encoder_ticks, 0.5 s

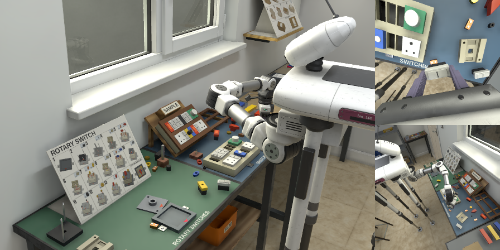R joints 19 103 94 93 78 86 45, 466 -495 131, 0 0 -100, 41 -91 0, 54. Torso joints 664. Base. Camera -72 1303 971, 43 -80 -42, -88 -48 3
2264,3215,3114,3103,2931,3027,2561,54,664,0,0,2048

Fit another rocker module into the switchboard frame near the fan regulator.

2147,3235,3115,3185,2918,3004,2352,44,664,0,0,2048
